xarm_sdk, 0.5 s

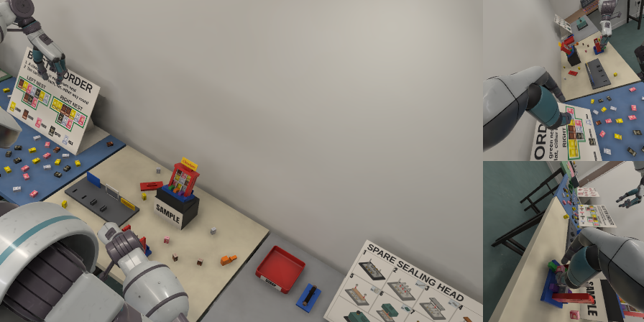R 439 4 45, 49 0 -87, 17 98 9, 11, tips 22 36 153, 23 80 155, 9 54 92. L 674 564 328, -1 0 -100, -26 96 0, 16, tips 22 -32 153, 23 -84 154, 9 -54 93. Base. Camera -224 -643 1274, 69 30 -66, 53 -83 17
right.set_servo_cartesian([438.6, 3.9, 45.5, 173.9, 28.6, 167.4])
right.set_gripper_position(80)
right.move_thumb(21.6, 35.6, 153.4)
right.move_index(23.1, 80.3, 154.8)
right.move_middle(8.6, 54.0, 92.1)
left.set_servo_cartesian([673.9, 564.0, 328.1, 179.8, -0.3, -164.7])
left.set_gripper_position(117)
left.move_thumb(21.6, -32.2, 152.9)
left.move_index(22.7, -83.9, 154.5)
left.move_middle(8.7, -54.2, 92.8)
base.move(0.0, 0.0, 0.0)

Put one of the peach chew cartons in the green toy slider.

right.set_servo_cartesian([413.1, 2.0, 48.2, 173.9, 28.6, 167.4])
right.set_gripper_position(82)
right.move_thumb(21.8, 35.3, 153.4)
right.move_index(23.1, 80.2, 154.8)
right.move_middle(8.6, 54.1, 93.4)
left.set_servo_cartesian([673.9, 564.2, 327.9, 179.8, -0.3, -164.7])
left.set_gripper_position(118)
left.move_thumb(21.7, -31.6, 153.0)
left.move_index(22.3, -83.8, 154.4)
left.move_middle(8.6, -54.3, 93.0)
base.move(-0.1, 0.1, 0.0)
